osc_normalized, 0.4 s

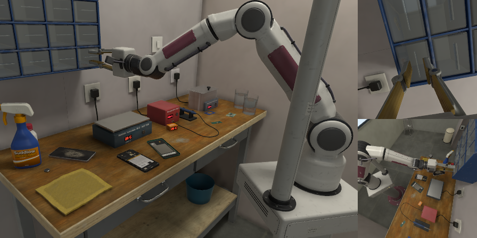R 470 693 1192, 69 73 0, 0 0 100, 26. Camera -583 601 1354, 90 -22 -37, -21 -98 5

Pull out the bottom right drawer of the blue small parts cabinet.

[0.004, 0.001, 0.000, 0.000, 0.000, 0.000, 1.00]
